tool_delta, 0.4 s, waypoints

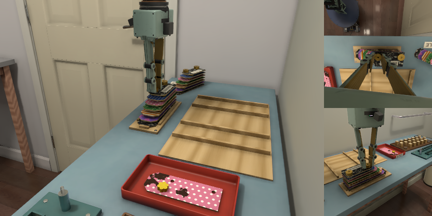R -24 273 814, 0 100 0, 47 0 88, 27. Camera 1302, 0 41 91, 100 -1 0

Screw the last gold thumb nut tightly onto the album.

R500500500500500578490
